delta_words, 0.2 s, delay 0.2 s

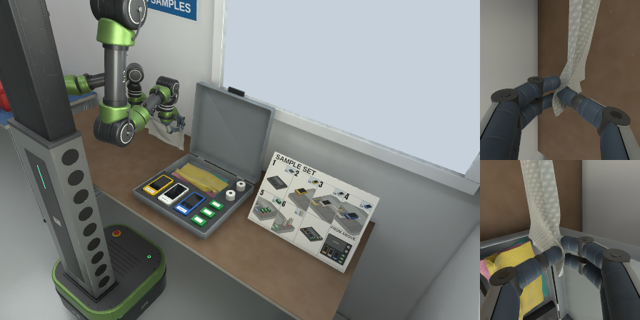R -217 787 1290, 29 85 44, 47 -53 70, 0, tips 0 -6 141, 12 9 145, -12 9 144. L -377 785 1397, 29 85 44, -48 53 -70, 0, tips 0 6 141, 12 -8 145, -12 -8 144. Base. Camera 982, 5 59 81, 100 -9 0

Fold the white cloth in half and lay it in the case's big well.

R left 6 up 1 away 4 tipaway 0t500514493i500487494m500489495 L left 6 away 4 tipaway 0t500487493i500511495m500513494 B500492500
